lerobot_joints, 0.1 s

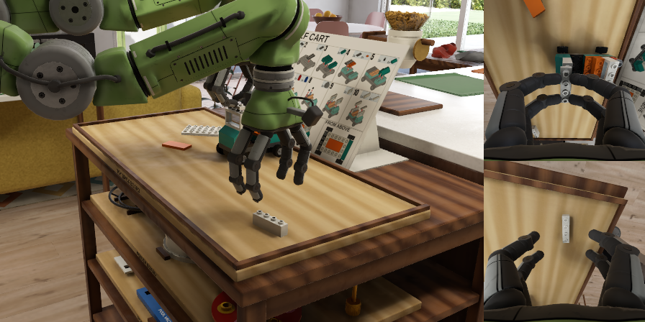R joints 20 -29 82 59 122 146 -90, 433 -327 98, 1 1 -100, -98 -19 -1, 75, tips 18 -46 146, 18 46 147, -18 45 146, -18 -44 147. L joints -24 15 67 24 130 135 -27, 558 -12 138, 0 0 -100, 100 0 0, 10, tips 18 14 131, 18 -11 130, -18 -11 131, -18 14 131. Torso joints 763. Base. Camera -14 -950 404, 50 80 -34, 85 -53 1
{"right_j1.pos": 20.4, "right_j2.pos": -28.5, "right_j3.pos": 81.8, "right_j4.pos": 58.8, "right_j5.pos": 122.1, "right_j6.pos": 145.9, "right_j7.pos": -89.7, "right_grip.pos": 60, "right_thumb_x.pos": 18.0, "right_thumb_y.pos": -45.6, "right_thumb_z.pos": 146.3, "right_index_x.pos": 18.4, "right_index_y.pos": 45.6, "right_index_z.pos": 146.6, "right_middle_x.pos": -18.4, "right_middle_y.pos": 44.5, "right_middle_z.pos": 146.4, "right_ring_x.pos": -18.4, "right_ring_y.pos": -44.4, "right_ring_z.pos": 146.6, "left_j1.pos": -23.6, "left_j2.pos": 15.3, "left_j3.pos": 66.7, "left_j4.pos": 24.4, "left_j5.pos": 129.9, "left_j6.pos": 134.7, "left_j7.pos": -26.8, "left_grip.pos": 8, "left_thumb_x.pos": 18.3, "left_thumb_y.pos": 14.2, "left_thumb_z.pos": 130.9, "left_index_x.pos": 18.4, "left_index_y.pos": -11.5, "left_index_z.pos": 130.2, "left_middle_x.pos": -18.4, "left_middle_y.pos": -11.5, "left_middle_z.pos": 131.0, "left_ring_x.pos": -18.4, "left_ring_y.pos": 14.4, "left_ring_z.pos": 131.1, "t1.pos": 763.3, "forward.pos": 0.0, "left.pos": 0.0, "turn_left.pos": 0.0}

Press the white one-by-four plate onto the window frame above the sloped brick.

{"right_j1.pos": 21.1, "right_j2.pos": -28.1, "right_j3.pos": 79.6, "right_j4.pos": 59.4, "right_j5.pos": 122.8, "right_j6.pos": 144.1, "right_j7.pos": -88.3, "right_grip.pos": 60, "right_thumb_x.pos": 18.0, "right_thumb_y.pos": -45.4, "right_thumb_z.pos": 146.2, "right_index_x.pos": 18.4, "right_index_y.pos": 45.3, "right_index_z.pos": 146.6, "right_middle_x.pos": -18.4, "right_middle_y.pos": 44.8, "right_middle_z.pos": 146.4, "right_ring_x.pos": -18.4, "right_ring_y.pos": -44.5, "right_ring_z.pos": 146.2, "left_j1.pos": -23.6, "left_j2.pos": 15.3, "left_j3.pos": 66.7, "left_j4.pos": 24.4, "left_j5.pos": 129.9, "left_j6.pos": 134.7, "left_j7.pos": -26.8, "left_grip.pos": 0, "left_thumb_x.pos": 18.3, "left_thumb_y.pos": 4.1, "left_thumb_z.pos": 124.8, "left_index_x.pos": 18.4, "left_index_y.pos": 2.6, "left_index_z.pos": 121.2, "left_middle_x.pos": -18.4, "left_middle_y.pos": 4.1, "left_middle_z.pos": 121.1, "left_ring_x.pos": -18.4, "left_ring_y.pos": -0.6, "left_ring_z.pos": 122.1, "t1.pos": 763.3, "forward.pos": -0.2, "left.pos": 0.1, "turn_left.pos": 0.0}
